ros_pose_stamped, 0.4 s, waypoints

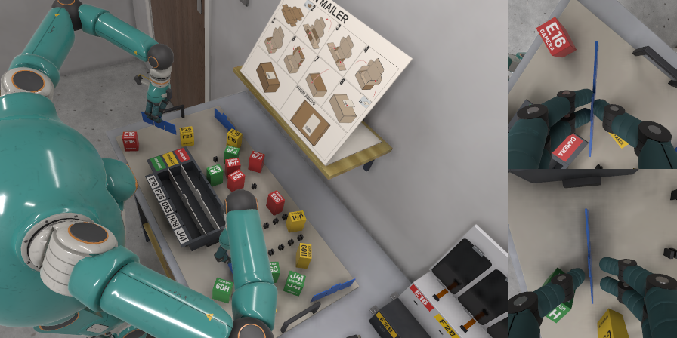R 358 -245 93, 0 0 -100, 100 -2 0, 15, tips 0 -16 146, 12 15 147, -12 15 147. L 365 295 147, -10 11 -99, 82 57 -2, 0, tips 0 8 145, 12 -7 146, -12 -7 146. Base. Camera 92 -623 990, 40 52 -76, 85 -51 10
right_pose: {position: {x: 0.3579, y: -0.2449, z: 0.0927}, orientation: {x: -0.716, y: -0.699, z: 0.001, w: 0.002}}
right_gripper: {position: 0.0148}
right_thumb: {thumb_x: 0.0000, thumb_y: -0.0164, thumb_z: 0.1456}
right_index: {index_x: 0.0115, index_y: 0.0154, index_z: 0.1468}
right_middle: {middle_x: -0.0115, middle_y: 0.0154, middle_z: 0.1468}
left_pose: {position: {x: 0.3650, y: 0.2945, z: 0.1465}, orientation: {x: -0.463, y: -0.884, z: -0.024, w: 0.067}}
left_gripper: {position: 0.0000}
left_thumb: {thumb_x: 0.0000, thumb_y: 0.0077, thumb_z: 0.1447}
left_index: {index_x: 0.0115, index_y: -0.0069, index_z: 0.1462}
left_middle: {middle_x: -0.0115, middle_y: -0.0067, middle_z: 0.1464}
base: {forward: 0.0000, left: 0.0000, turn_left: 0.000}

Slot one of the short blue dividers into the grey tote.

right_pose: {position: {x: 0.3580, y: -0.2445, z: 0.0928}, orientation: {x: -0.713, y: -0.701, z: -0.006, w: -0.002}}
right_thumb: {thumb_x: 0.0000, thumb_y: -0.0160, thumb_z: 0.1452}
right_index: {index_x: 0.0115, index_y: 0.0156, index_z: 0.1469}
right_middle: {middle_x: -0.0115, middle_y: 0.0156, middle_z: 0.1469}
left_pose: {position: {x: 0.3619, y: 0.2190, z: 0.1468}, orientation: {x: -0.761, y: -0.644, z: -0.042, w: 0.058}}
left_thumb: {thumb_x: 0.0000, thumb_y: -0.0031, thumb_z: 0.1394}
left_index: {index_x: 0.0115, index_y: 0.0021, index_z: 0.1422}
left_middle: {middle_x: -0.0115, middle_y: 0.0022, middle_z: 0.1424}
base: {forward: -0.0001, left: -0.0001, turn_left: 0.000}
